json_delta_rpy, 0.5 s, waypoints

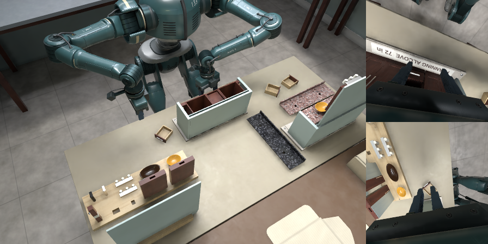R 399 -338 210, 0 0 -100, -100 -1 0, 18. L 340 32 65, 20 2 -98, -14 99 0, 71. Base. Camera 1047 -494 1039, -52 28 -81, 48 88 0

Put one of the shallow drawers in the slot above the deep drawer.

{"right": {"position": {"x": 0.2, "y": 0.2, "z": 0.1}, "rotation": {"roll": 0.0, "pitch": -0.1, "yaw": 0.0}}, "left": {"position": {"x": -49.8, "y": 74.5, "z": 45.3}, "rotation": {"roll": 0.4, "pitch": 0.0, "yaw": 41.1}, "grip": 0.73}, "base": {"forward": -0.1, "left": 0.0, "turn_left": 0.0}}
